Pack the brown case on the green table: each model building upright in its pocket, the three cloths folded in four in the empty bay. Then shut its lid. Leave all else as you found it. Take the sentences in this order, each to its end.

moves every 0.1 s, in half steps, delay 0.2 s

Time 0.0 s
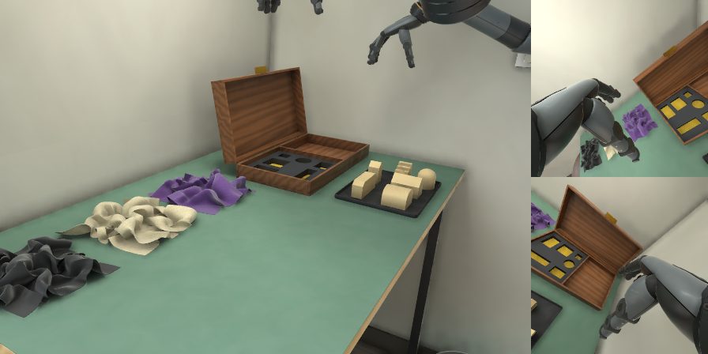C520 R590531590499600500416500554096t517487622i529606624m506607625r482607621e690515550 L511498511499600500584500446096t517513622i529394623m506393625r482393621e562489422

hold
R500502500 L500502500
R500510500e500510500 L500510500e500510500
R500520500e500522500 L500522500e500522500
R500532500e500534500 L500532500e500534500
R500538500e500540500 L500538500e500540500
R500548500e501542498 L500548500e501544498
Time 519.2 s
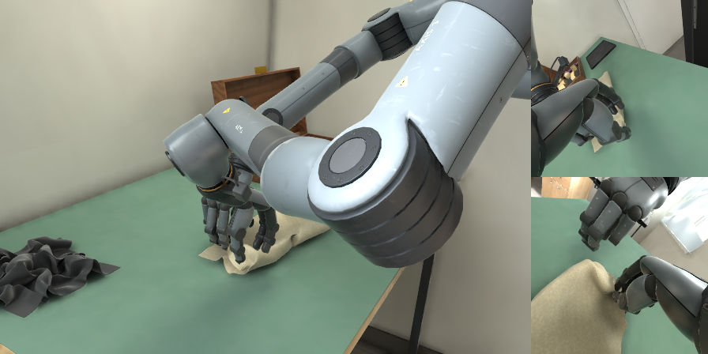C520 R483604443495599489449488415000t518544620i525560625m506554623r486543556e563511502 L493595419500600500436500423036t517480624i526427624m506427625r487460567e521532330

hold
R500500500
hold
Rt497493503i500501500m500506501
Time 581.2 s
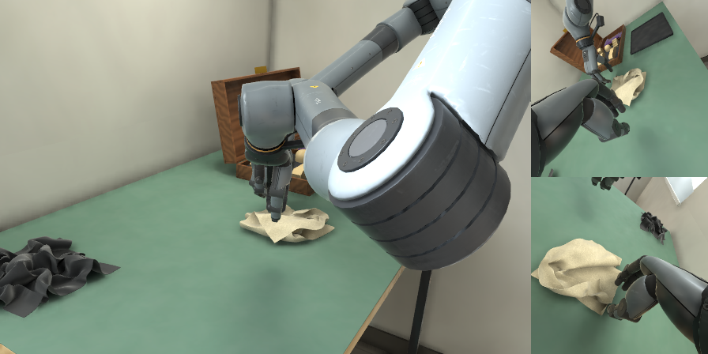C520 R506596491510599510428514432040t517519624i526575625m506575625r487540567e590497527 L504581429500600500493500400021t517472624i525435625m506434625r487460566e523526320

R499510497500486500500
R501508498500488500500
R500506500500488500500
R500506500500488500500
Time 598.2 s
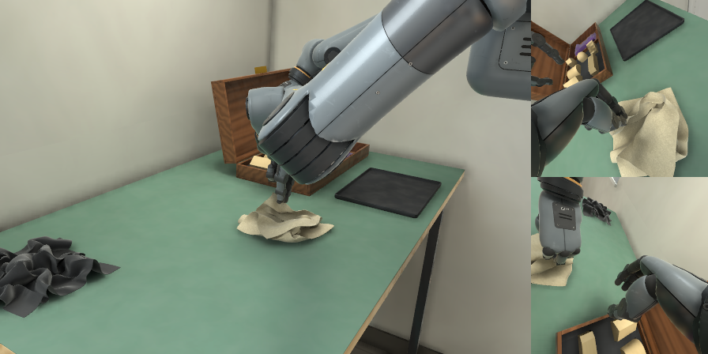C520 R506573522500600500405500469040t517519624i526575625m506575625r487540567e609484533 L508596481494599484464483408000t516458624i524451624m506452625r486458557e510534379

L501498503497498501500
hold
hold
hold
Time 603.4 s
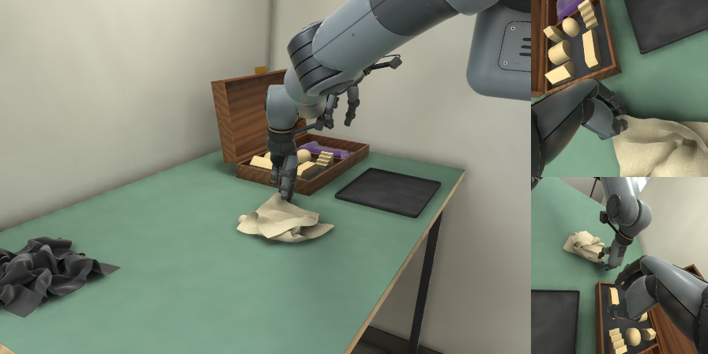C520 R545565533500600500411500454040t517519624i526575625m506575625r487540567e638468528 L511602499492589456485455412013t517468623i525438625m506437624r487459564e519516417

hold
hold
L503494504503500499500t500506500i501495500m500495500
L505488509505500498500
L505478509509500500500t500505500e476488486
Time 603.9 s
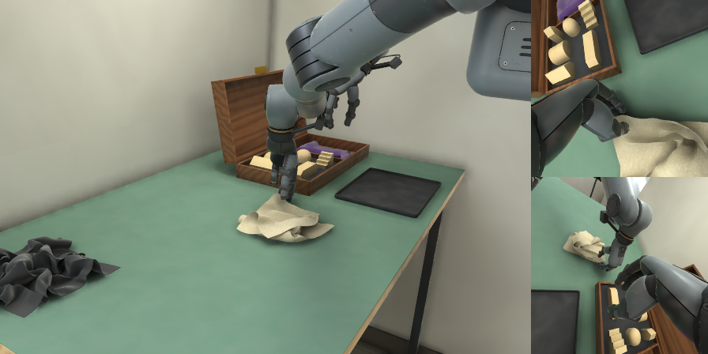C520 R545565533500600500411500454040t517519624i526575625m506575625r487540567e638468528 L511602500492589456485455412019t517471623i525436625m506435624r487460567e518514418

L503470504512500499500i500498500e461488475
L500460491512500497500e447492457
L496454480515500496500e438494440
L491460467515502496500
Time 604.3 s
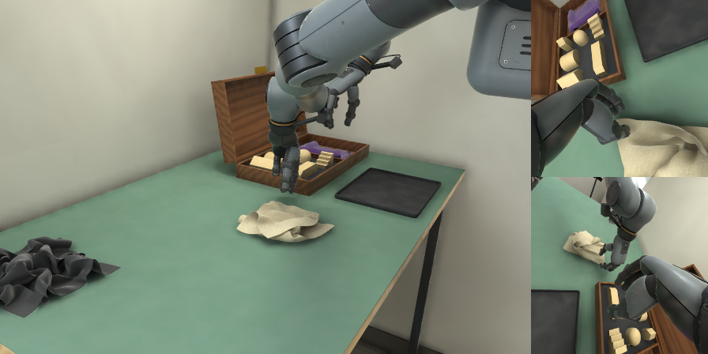C520 R545565533500600500411500454040t517519624i526575625m506575625r487540567e638468528 L512596501493592462484462409029t517476623i526430625m506430624r487460567e513513415

L490472456513502495500
L490486447512502497500
L488494441512502497500
L487498439511502496500
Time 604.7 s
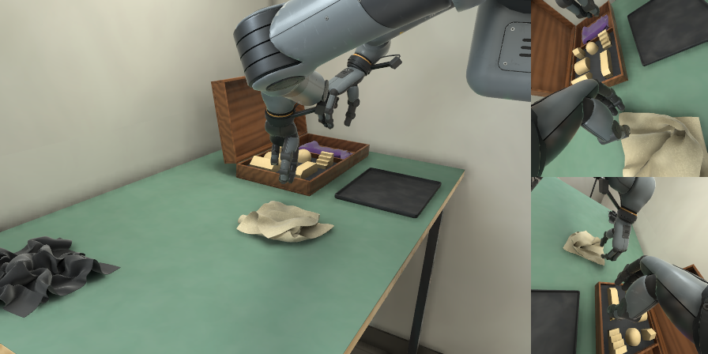C520 R545565533500600500411500454040t517519624i526575625m506575625r487540567e638468528 L510589494495596473482473405030t517476623i526430625m506430624r487460567e501512401

L486498440511500496500
L488498441511502496500
L488500441511502496500
L488500441511502496500
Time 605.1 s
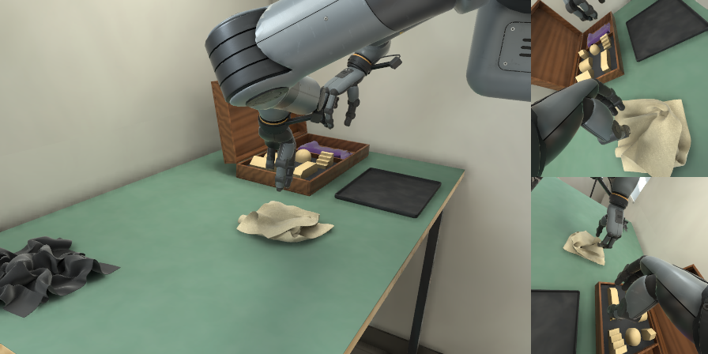C520 R545565533500600500411500454040t517519624i526575625m506575625r487540567e638468528 L507588481496598482481482404030t517476623i526430625m506430624r487460567e494514383

L488502441510502498500
L487508443508502497500e497490437
L486514445506502496500e498488444
L488518446505504498500e501490447
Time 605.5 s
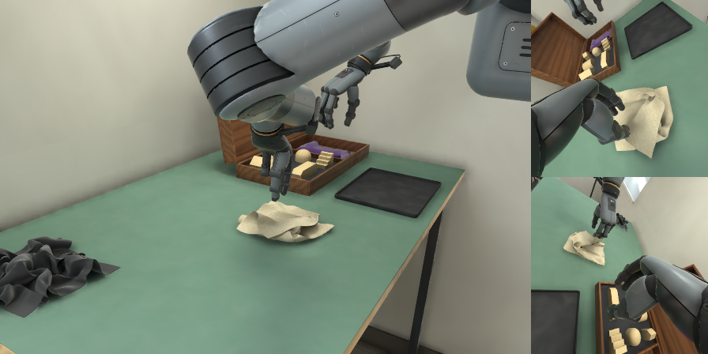C520 R545565533500600500411500454040t517519624i526575625m506575625r487540567e638468528 L505588469497600490479490403030t517476623i526430625m506430624r487460567e492514367

L490520447505504498500
L491516454
L492514461503502499500
L493510472503502499500
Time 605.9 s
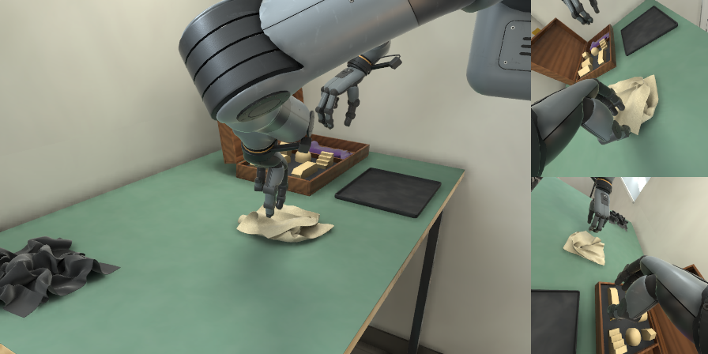C520 R545565533500600500411500454040t517519624i526575625m506575625r487540567e638468528 L502592457499600495476495403030t517476623i526430625m506430624r487460567e492512354

L496508480503500499500
L498504490
hold
hold
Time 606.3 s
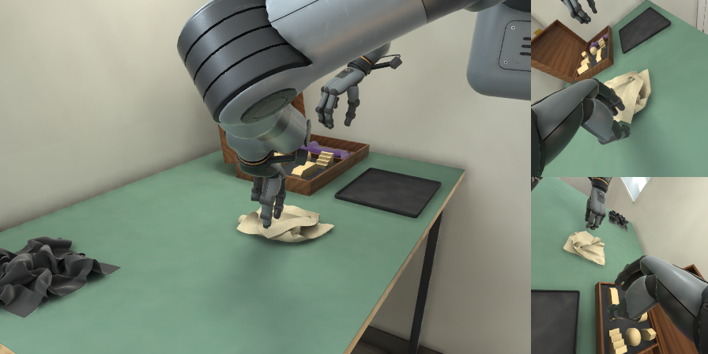C520 R545565533500600500411500454040t517519624i526575625m506575625r487540567e638468528 L501594452499600497476497403030t517476623i526430625m506430624r487460567e493510349

hold
L502512501
L501526503
L501534503
L501536503
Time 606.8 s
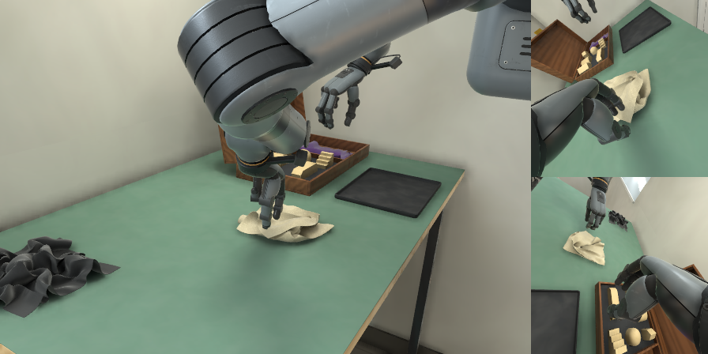C520 R545565533500600500411500454040t517519624i526575625m506575625r487540567e638468528 L501595452499600497476497403030t517476623i526430625m506430624r487460567e493511349

L501534503497500501500
L501530503
L500518500
hold
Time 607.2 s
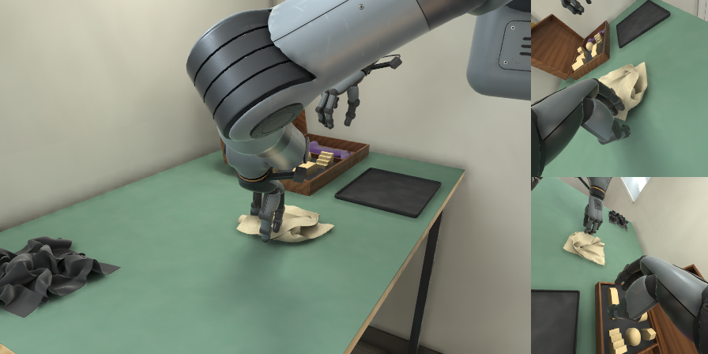C520 R545565533500600500411500454040t517519624i526575625m506575625r487540567e638468528 L501603452499600496476496403030t517476623i526430625m506430624r487460567e495515351

hold
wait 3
L500502500
hold
L500504500
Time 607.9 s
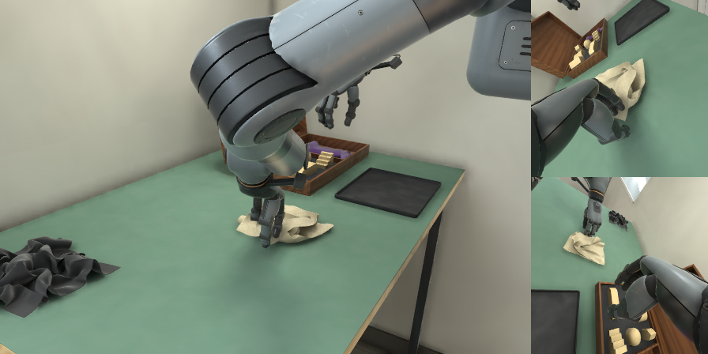C520 R545565533500600500411500454040t517519624i526575625m506575625r487540567e638468528 L501605452499600496476496403030t517476623i526430625m506430624r487460567e495516352

hold
L500502500
L500502500
hold
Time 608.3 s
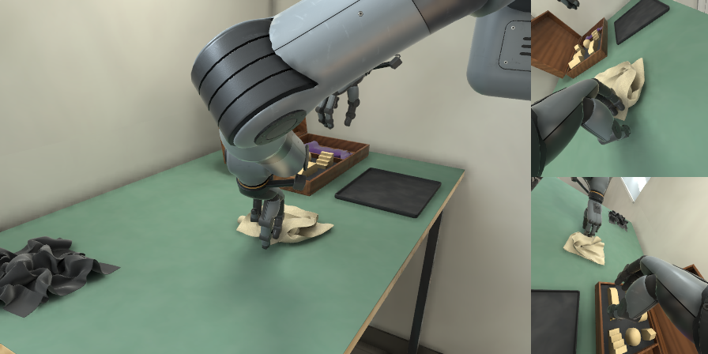C520 R545565533500600500411500454040t517519624i526575625m506575625r487540567e638468528 L501606452499600496476495403030t517476623i526430625m506430624r487460567e495516352

L501502498
L501504498
hold
hold
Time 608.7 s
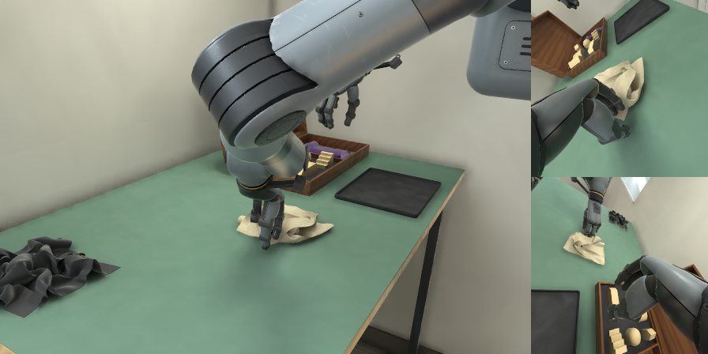C520 R545565533500600500411500454040t517519624i526575625m506575625r487540567e638468528 L501606452499600496476496403030t517476623i526430625m506430624r487460567e495517352

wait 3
L500502500
hold
L500504500
hold
hold
L501502498500500500500i500499500
hold
L500502500
hold
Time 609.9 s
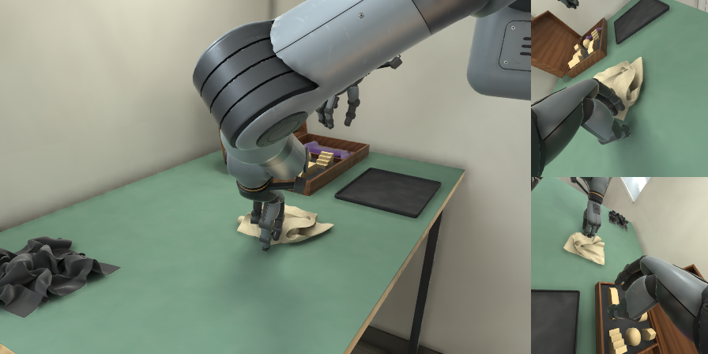C520 R545565533500600500411500454040t517519624i526575625m506575625r487540567e638468528 L501607452499600496476496403030t517476623i526430624m506430624r487460567e496517352

hold
Lt500495500i500503500m500504500
L499502497
Li500504500m500504500
Lt500496500i500504500m500504500
Li500504500m500504500
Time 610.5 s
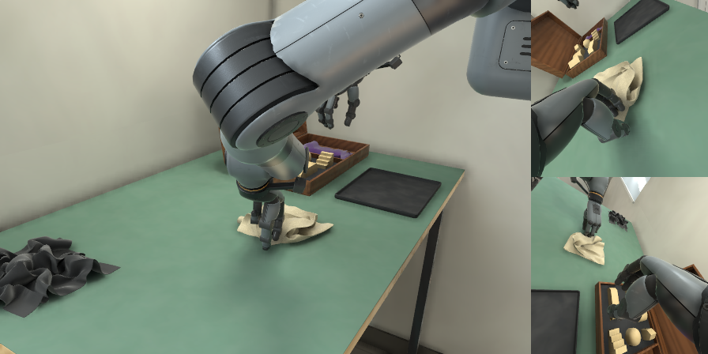C520 R545565533500600500411500454040t517519624i526575625m506575625r487540567e638468528 L501607452499600496476496403023t517472623i525432624m506434624r487460567e496517352

Lt500497500i500504500m500504500
Lt500496500i500504500m500504500
Li500505500m500504500
Lt500496500i500505500m500504500
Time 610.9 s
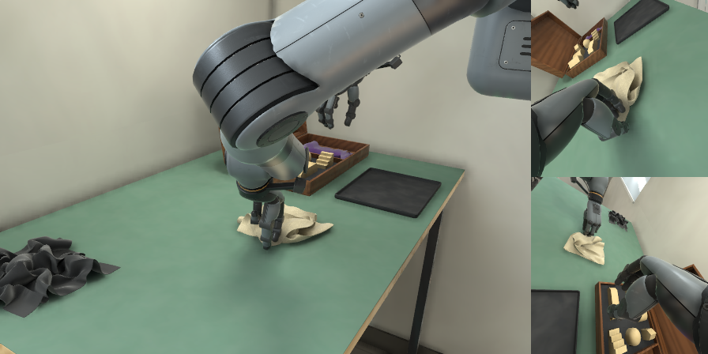C520 R545565533500600500411500454040t517519624i526575625m506575625r487540567e638468528 L501607452499600496476496403016t517469623i525436625m506438624r487460567e496517352

Lt500496500i500505500m500504500
Lt500496500i499505500m500504500
Lt500496500i499506500m500504500
Lt500496500i499506499m500505500
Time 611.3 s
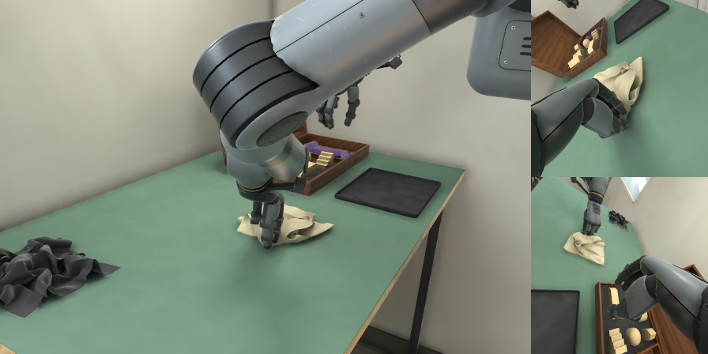C520 R545565533500600500411500454040t517519624i526575625m506575625r487540567e638468528 L501607452499600496476496403006t517464623i525441625m506443624r487460567e496517352

Lt500496500i499507499m500505500
Lt500496500i499506499m500505500
Lt500496500i500505500m500505500
L499502497t500495500i500506499
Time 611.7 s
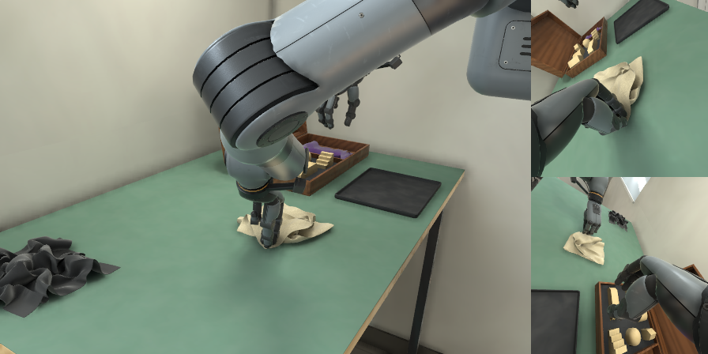C520 R545565533500600500411500454040t517519624i526575625m506575625r487540567e638468528 L501607452499600496476496403000t517460624i524447625m506449625r487460567e496517352

L500502496t500494500
L500502496t501490497i500506498m500505498r500500499
L498502495t502479492i499511496m500510495r500500497
Lt504469485i499517492m500514491
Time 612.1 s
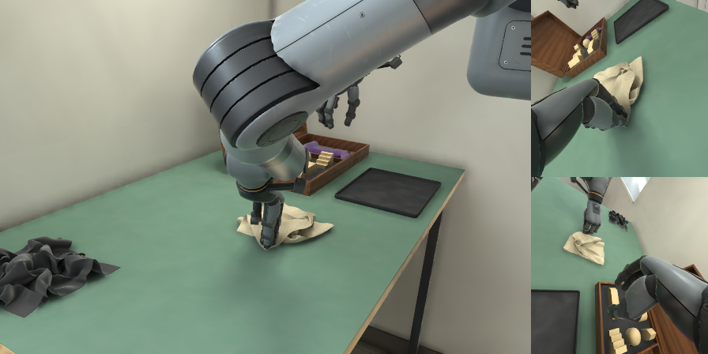C520 R545565533500600500411500454040t517519624i526575625m506575625r487540567e638468528 L501607452499600496476496403000t516460625i524449625m506451625r487460567e496517352

Lt505469485i499518492m500514491r500500497
Lr500500497
L501502498m500513492r500500497
Lr500500497
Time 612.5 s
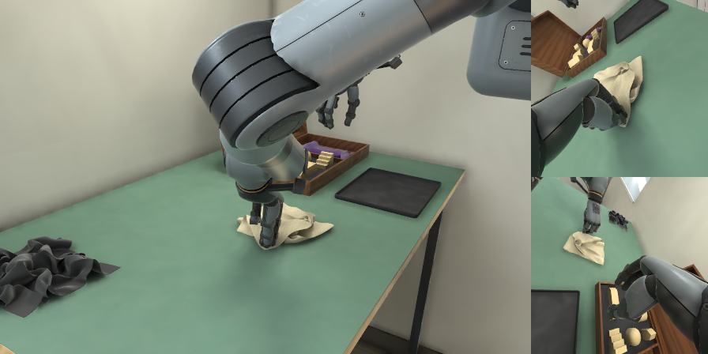C520 R545565533500600500411500454040t517519624i526575625m506575625r487540567e638468528 L501607451499600496476496403000t516456624i524449625m506453624r487460563e496517352

Lr500500497
hold
Lr500499498
Lr500499498
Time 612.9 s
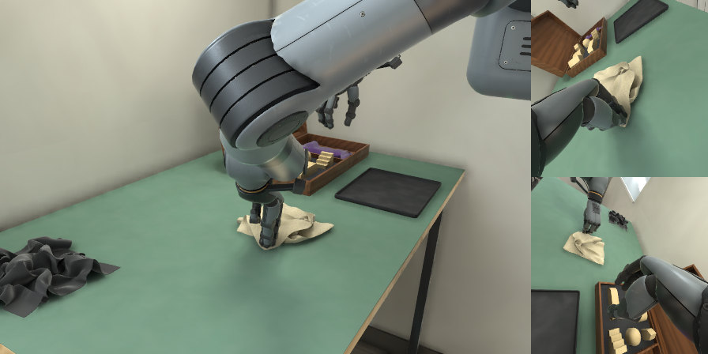C520 R545565533500600500411500454040t517519624i526575625m506575625r487540567e638468528 L501607451499600496476496403000t516456624i524449625m506453624r487460559e496517351

hold
Lr500499499
Lr500499499
Lr500498499
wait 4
L500494500
L501488503
L499480506
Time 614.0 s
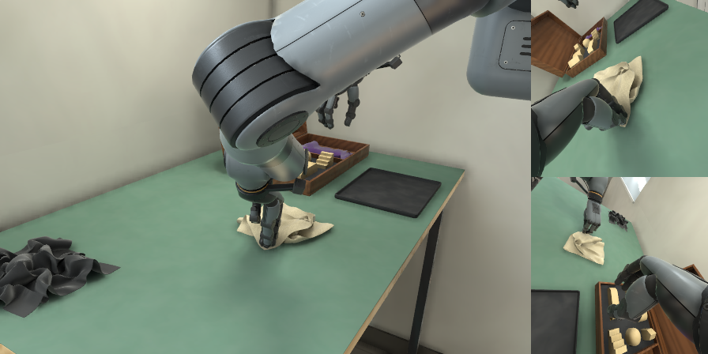C520 R545565533500600500411500454040t517519624i526575625m506575625r487540567e638468528 L501607451499600496476496403000t516456624i524449625m506453624r486457556e496517351

L501476507
L502476505
L502476505
L500478504t501502500i500500499m500496501r500501502
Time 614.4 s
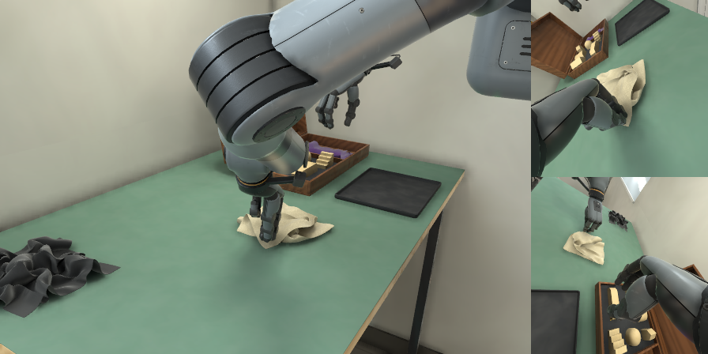C520 R545565533500600500411500454040t517519624i526575625m506575625r487540567e638468528 L501603452499600496476496403000t516456624i524449625m506453624r486457556e495515351

L500482504t500503500i500499500m500495501r500502505
Lt500502499r500502507
Lr500502507
Lt500498499i500502499m500499500
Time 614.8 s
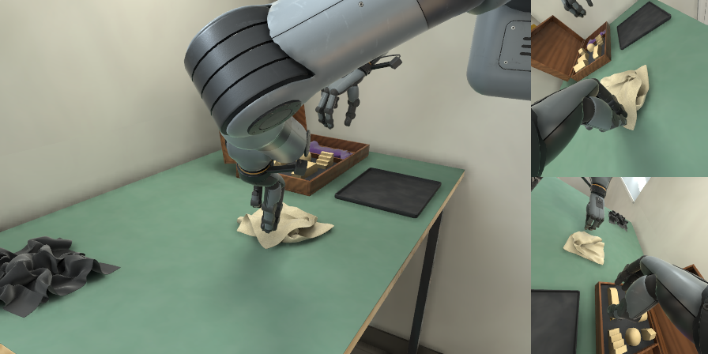C520 R545565533500600500411500454040t517519624i526575625m506575625r487540567e638468528 L501599453499600496476496403000t517458624i524447625m506451625r487458558e494513351

Lt500495499i500503499m500501499r500500501
Li500502499r500500499
Lt500501500i500498500m500497500r500500499
Lt500510500i501490500m500489500r500500501
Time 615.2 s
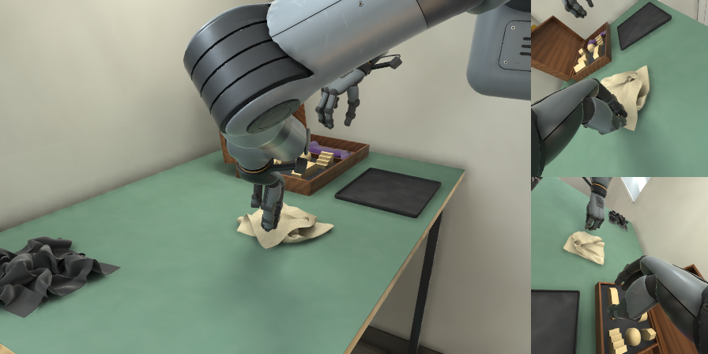C520 R545565533500600500411500454040t517519624i526575625m506575625r487540567e638468528 L501598453499600496476496403000t516458623i524447625m506449625r487459564e494513351

Lt500516500i501485501m500489499r500500503
Lt500515500i501487500m500487500
Lt501509500
Lt501503500
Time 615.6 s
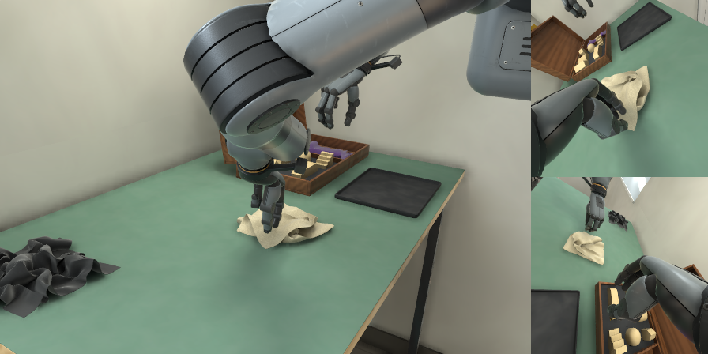C520 R545565533500600500411500454040t517519624i526575625m506575625r487540567e638468528 L501599453499600496476496403015t516469624i525436626m506439624r487460566e494513351

hold
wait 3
L499504502
L499510502
L501516503
